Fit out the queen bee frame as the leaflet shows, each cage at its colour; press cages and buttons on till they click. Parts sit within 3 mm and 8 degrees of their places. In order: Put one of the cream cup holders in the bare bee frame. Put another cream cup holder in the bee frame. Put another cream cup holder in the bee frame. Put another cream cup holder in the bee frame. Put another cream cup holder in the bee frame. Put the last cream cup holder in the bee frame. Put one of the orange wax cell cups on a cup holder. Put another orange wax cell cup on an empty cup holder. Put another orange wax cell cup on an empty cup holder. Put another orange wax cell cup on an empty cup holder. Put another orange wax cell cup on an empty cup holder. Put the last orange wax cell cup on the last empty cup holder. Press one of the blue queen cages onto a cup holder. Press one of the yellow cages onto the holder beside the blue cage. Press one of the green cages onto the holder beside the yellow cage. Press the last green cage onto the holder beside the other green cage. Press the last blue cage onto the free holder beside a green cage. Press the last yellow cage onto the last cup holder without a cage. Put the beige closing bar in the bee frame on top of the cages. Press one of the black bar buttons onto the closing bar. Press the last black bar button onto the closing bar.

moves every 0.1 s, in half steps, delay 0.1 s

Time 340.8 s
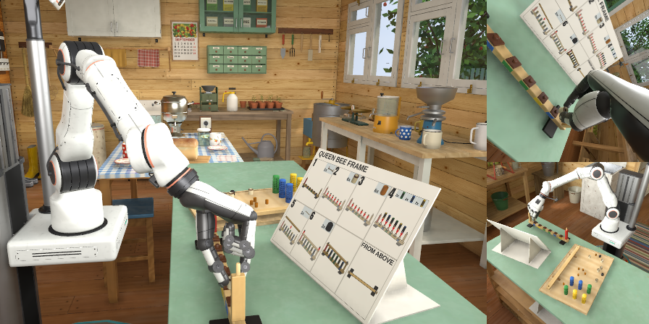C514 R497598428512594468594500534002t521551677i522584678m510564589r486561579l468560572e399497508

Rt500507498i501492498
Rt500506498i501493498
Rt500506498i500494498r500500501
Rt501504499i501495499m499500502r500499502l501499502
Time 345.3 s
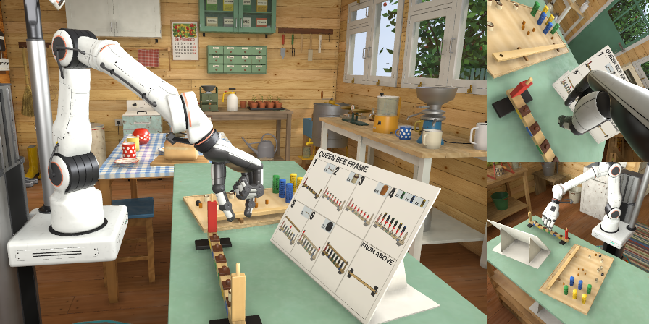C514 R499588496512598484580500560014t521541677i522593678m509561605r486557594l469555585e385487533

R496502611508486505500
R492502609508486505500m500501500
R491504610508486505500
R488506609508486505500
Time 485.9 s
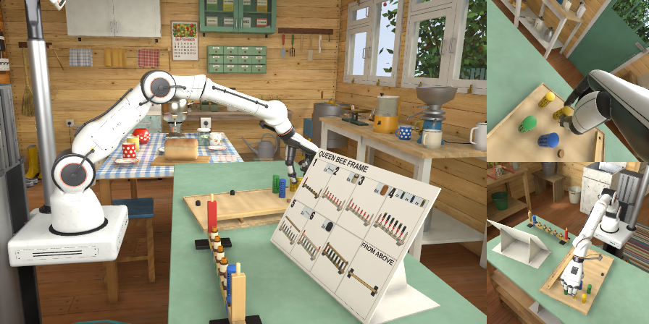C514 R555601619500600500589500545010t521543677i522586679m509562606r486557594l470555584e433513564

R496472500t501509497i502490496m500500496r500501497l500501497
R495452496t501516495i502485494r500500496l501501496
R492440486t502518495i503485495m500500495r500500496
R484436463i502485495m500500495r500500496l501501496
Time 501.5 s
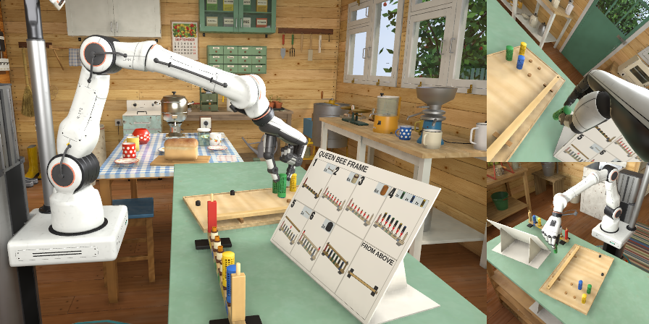C514 R529578538501600501589499545008t521546676i522586678m509564589r486560580l469559573e400490536

R451492403
R452492400
R452494400497498502500
R450496401
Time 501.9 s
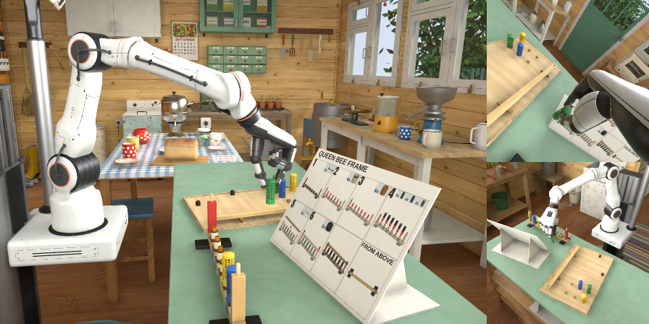C514 R519576517501600500589499545008t521546676i522586678m509564589r486560580l469559573e395489532

R451496403
R452498400499500503500
R452500400
R451502399
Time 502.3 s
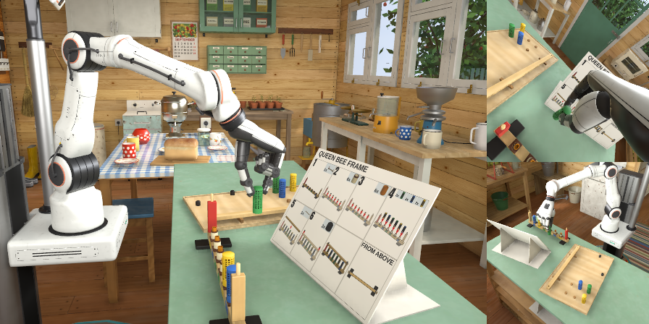C514 R509575495501600500589499546008t521546676i522586678m509564589r486560580l469559573e394489527

R451504399
R451508399
R453512402
R456518410
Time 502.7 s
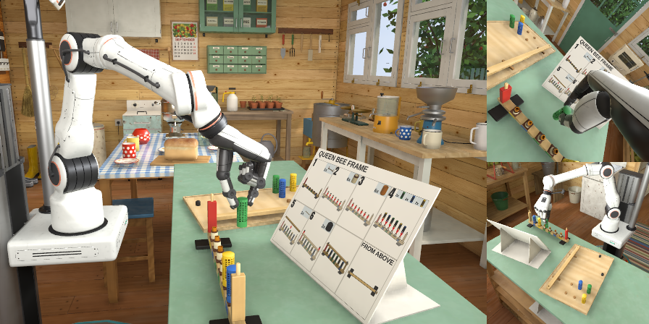C514 R499576473501600500589499546008t521546676i522586678m509564589r486560580l469559573e395491520

R462522424
R470524441
R481524465
R488522481
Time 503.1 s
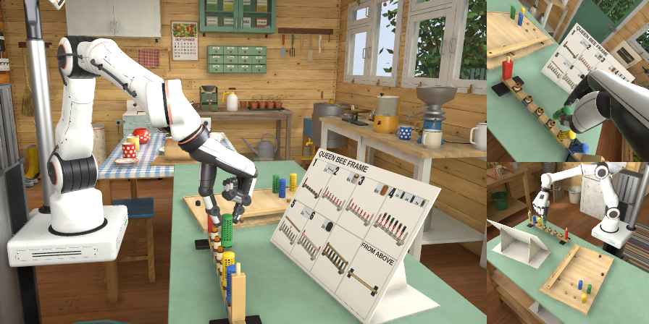C514 R492581458500600500589500546008t521546676i522586678m509564589r486560580l469559573e397494513

R495516496
hold
R498500501
hold
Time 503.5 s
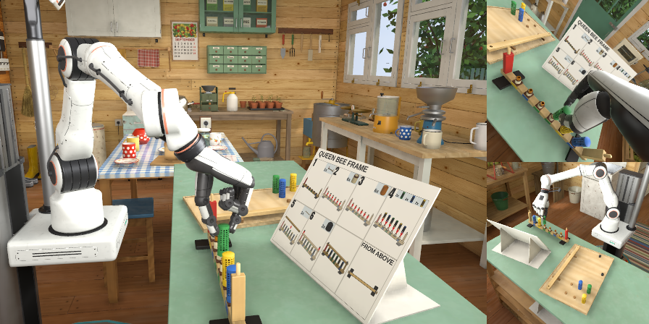C514 R491584456500600500589500546008t521546676i522586678m509564589r486560580l469559573e397494513

hold
hold
R498508501501498502500
R499516503503498501500
R499520503503500501500
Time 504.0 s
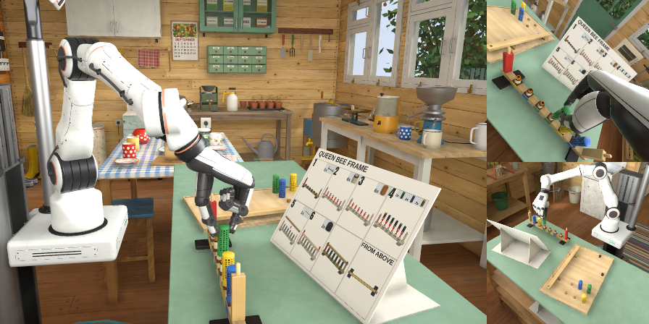C514 R492585456499600500588501547008t521546676i522586678m509564589r486560580l469559573e398495512

R498518501
R498516501
R497514502
R497508502
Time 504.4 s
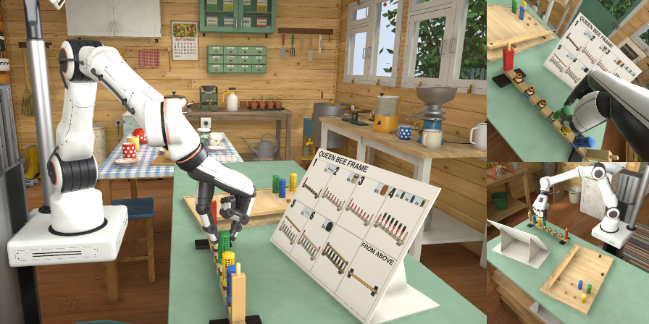C514 R492589456499600501589500546008t521546676i522585678m509564589r486560580l469559573e399495511

hold
hold
hold
R497508502
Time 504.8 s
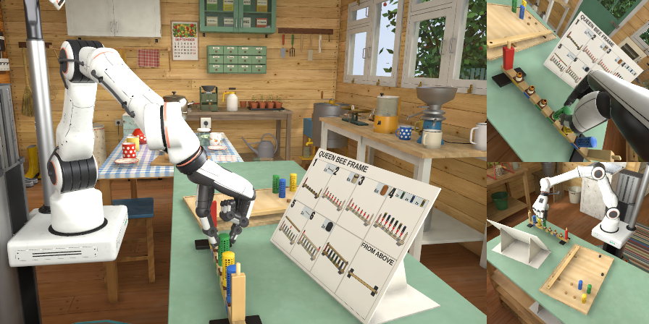C514 R492590456499600501589500546008t521546676i522585678m509564589r486560580l469559573e399496510

R497516502
R498518501
R498514501
R497510502
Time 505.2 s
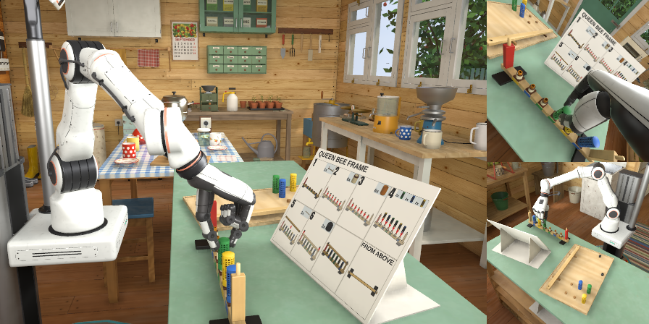C514 R492593456499600501589500546008t521546676i522585678m509564589r486560580l469559573e400496510

R497506502t503518495r500501499
hold
R498504501
hold
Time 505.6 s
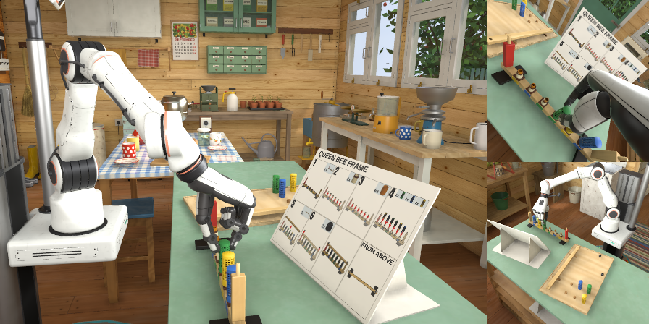C514 R492594456499600501589500546008t522546676i522586678m509564589r486561579l469559573e400496510

hold
R497506499
R497508499
hold
hold
R496502500
R496496500
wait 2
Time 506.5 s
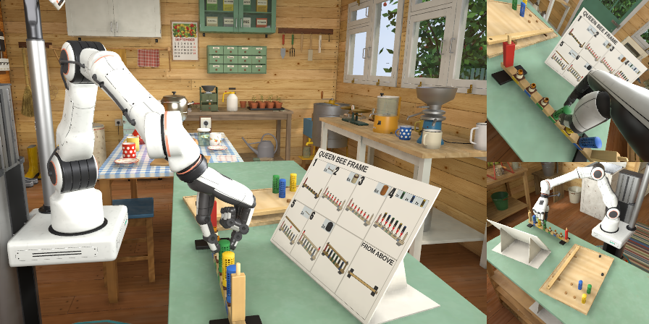C514 R492594456499600501589500546008t522546676i522586678m509564589r486561579l469559573e400496510

Rt502513497i502487497
Rt501504499i501496499
Rt500499500i500501500
Rt500498500
R498498501t500498500i499501500
R498496501t500498500i499501500
R498484504t500495500i499505500m500499502r500499502l500499502
R499472510t500494500i500508499m500501505r500496504l500500504
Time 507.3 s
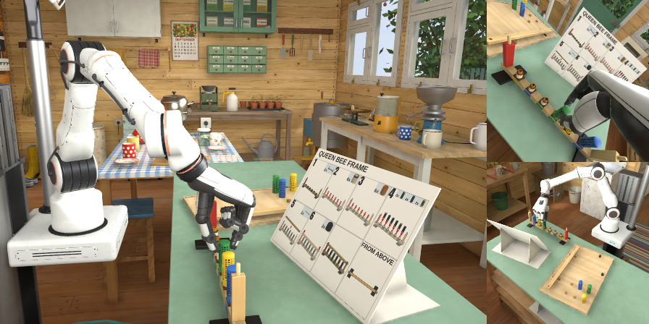C514 R492593456499600501589500546012t522543677i522589678m509564589r486561579l469559573e399496510

R505464527500502500500t500495500m500500507r500498508l501497507
R509464549i500503500m500496508r500499506l501499504
R515466573500504500500m500498509r500500504l501497505
R518472593500506500500r500500503l501498504
